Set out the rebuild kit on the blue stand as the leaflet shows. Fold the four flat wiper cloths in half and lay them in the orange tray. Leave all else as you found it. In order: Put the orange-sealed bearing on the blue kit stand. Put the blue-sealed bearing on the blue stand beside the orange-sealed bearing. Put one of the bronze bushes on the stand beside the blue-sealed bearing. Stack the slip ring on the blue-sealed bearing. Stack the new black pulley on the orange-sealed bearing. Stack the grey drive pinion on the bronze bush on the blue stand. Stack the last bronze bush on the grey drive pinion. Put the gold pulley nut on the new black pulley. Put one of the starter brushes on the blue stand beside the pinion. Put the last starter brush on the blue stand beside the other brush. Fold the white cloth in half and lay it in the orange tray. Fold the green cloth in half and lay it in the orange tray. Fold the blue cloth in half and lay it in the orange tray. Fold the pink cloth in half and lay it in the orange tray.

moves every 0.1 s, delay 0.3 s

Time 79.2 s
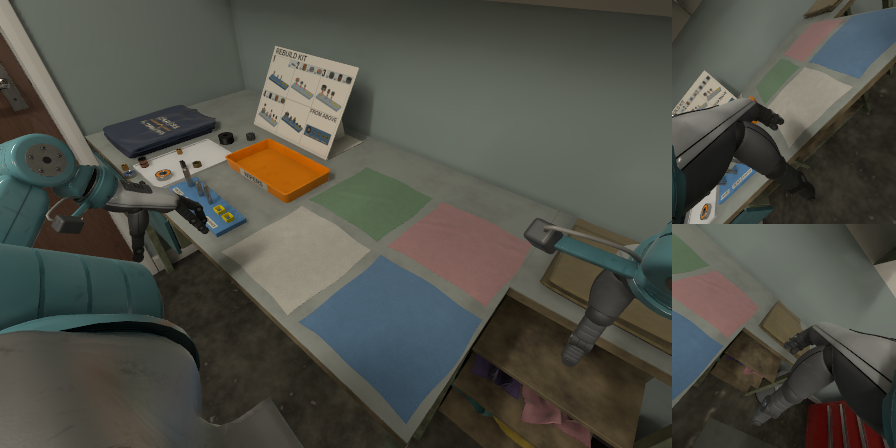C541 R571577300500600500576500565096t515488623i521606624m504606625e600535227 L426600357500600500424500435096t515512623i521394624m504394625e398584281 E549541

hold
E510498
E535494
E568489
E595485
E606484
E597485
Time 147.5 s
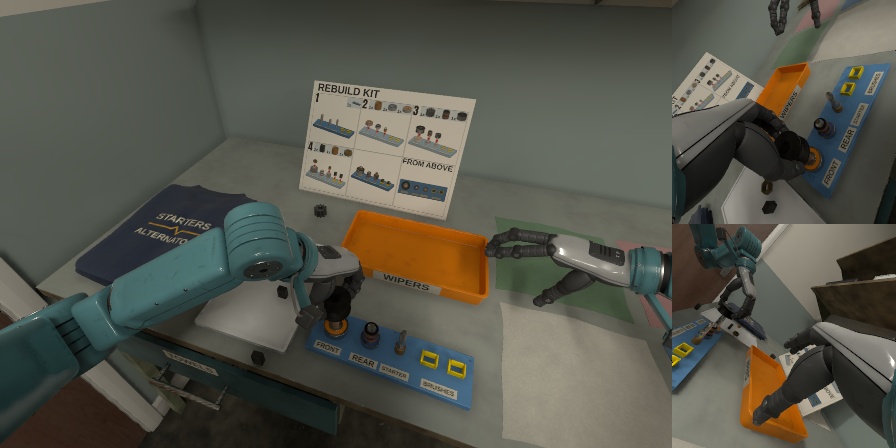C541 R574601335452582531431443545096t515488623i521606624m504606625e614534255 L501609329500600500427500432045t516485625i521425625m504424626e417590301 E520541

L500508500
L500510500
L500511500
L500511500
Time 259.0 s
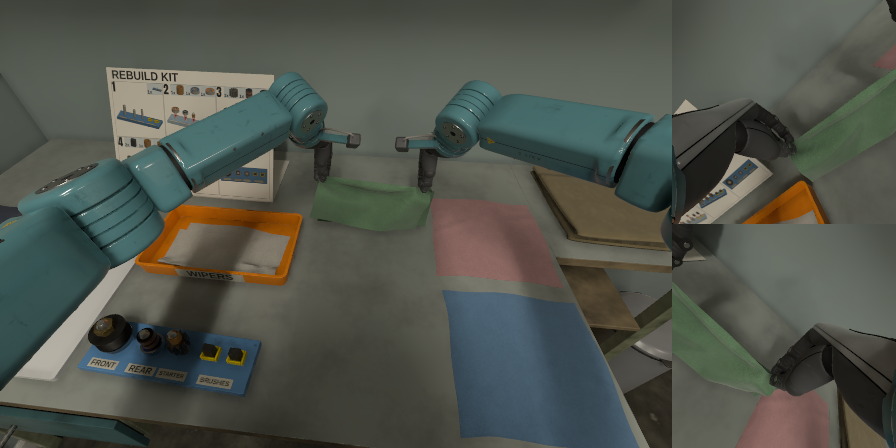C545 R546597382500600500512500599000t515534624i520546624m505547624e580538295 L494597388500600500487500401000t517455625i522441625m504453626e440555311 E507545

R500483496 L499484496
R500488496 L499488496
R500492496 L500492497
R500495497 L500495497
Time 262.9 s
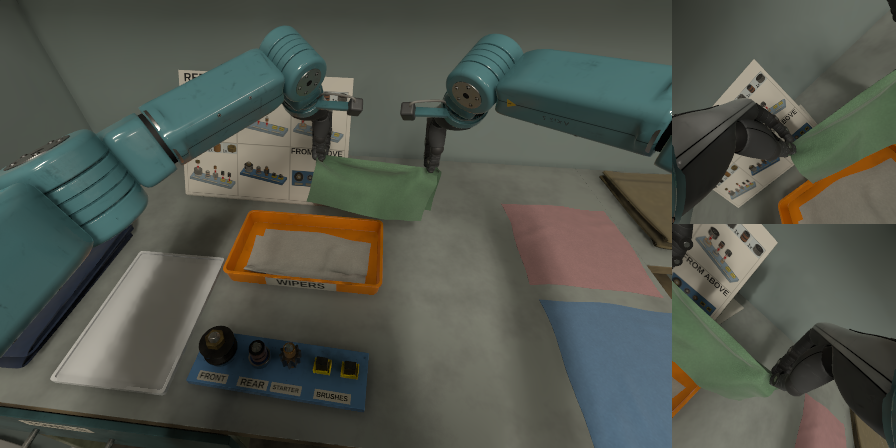C545 R546584379500600500513500599000t515534624i520546624m505547624e586531293 L494584386500600500487500401000t517455625i522441625m504453626e442548312 E507545

B500535501
B500524500
L501500500 B500513500
hold
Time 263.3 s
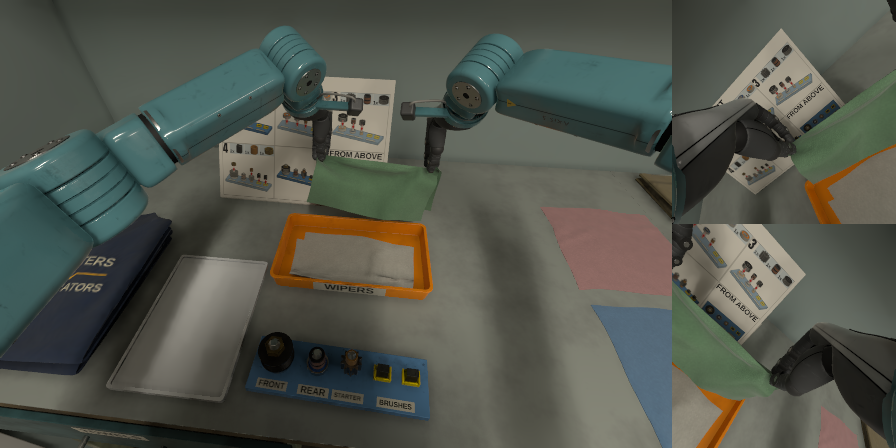C545 R546584379500600500513500599000t515534624i520546624m505547624e585530293 L494584386500600500487500401000t517455625i522441625m504453626e440548312 E507545

hold
hold
hold
hold
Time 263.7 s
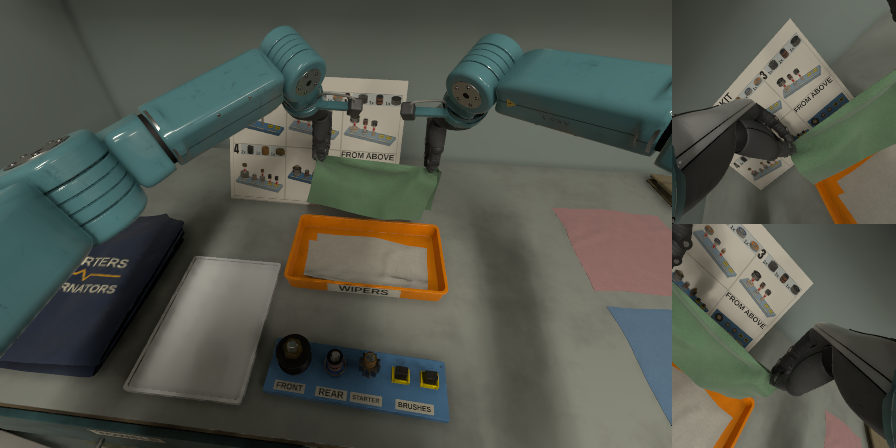C545 R546584379500600500513500599000t515534624i520546624m505547624e583530293 L494584386500600500487500401000t517455625i522441625m504453626e438548312 E507545

hold
hold
hold
hold
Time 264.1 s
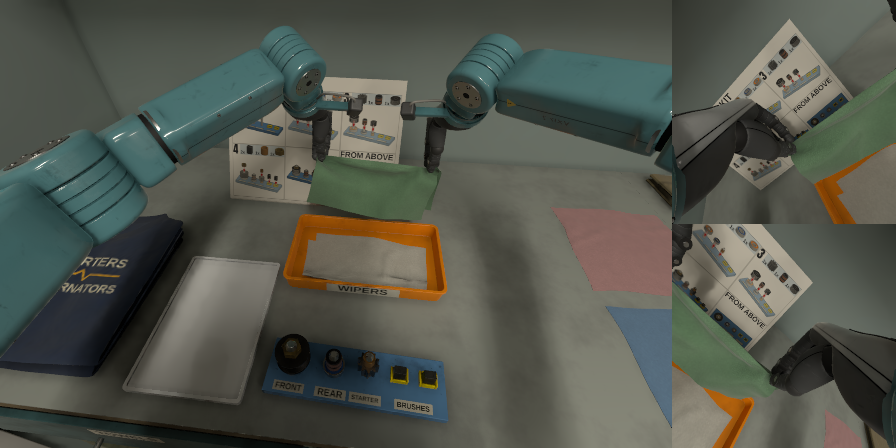C545 R546584379500600500513500599000t515534624i520546624m505547624e583531293 L494584386500600500487500401000t517455625i522441625m504453626e438548312 E507545

hold
hold
hold
hold
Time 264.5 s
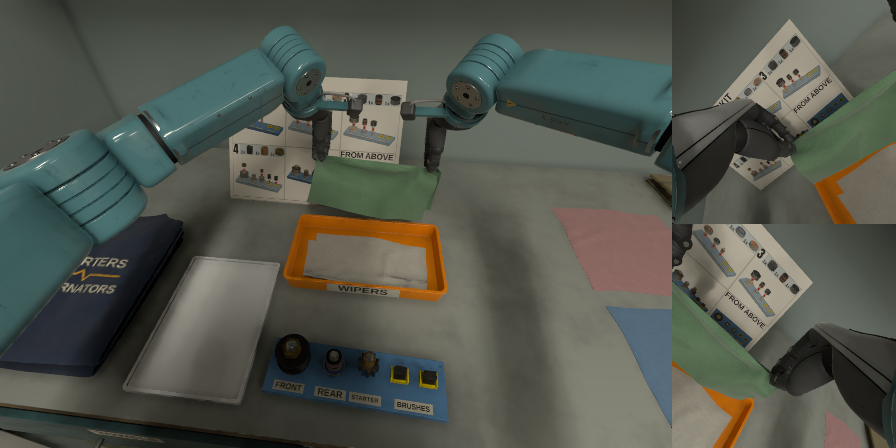C545 R546584379500600500513500599000t515534624i520546624m505547624e583531293 L494584386500600500487500401000t517455625i522441625m504453626e438548312 E507545

hold
hold
hold
hold
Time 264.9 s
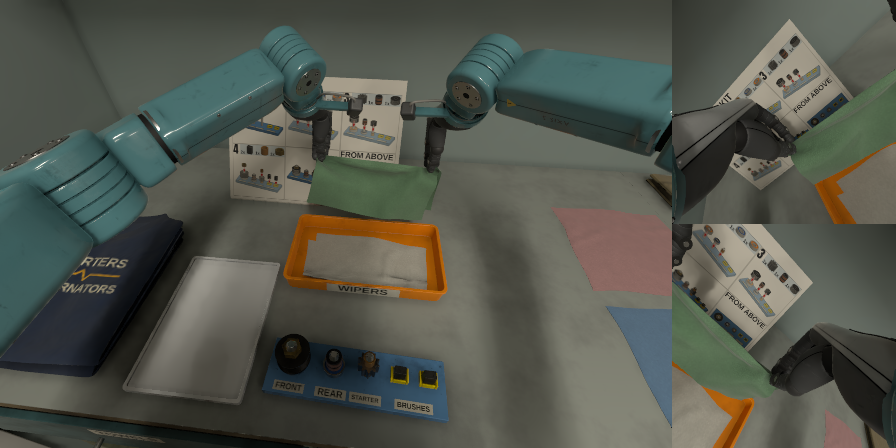C545 R546584379500600500513500599000t515534624i520546624m505547624e583531293 L494584386500600500487500401000t517455625i522441625m504453626e438548312 E507545

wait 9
R500502501 L500502501
R500504503 L500504502
R500507505 L500508505
R500510507 L500511507
R501515510 L500515509
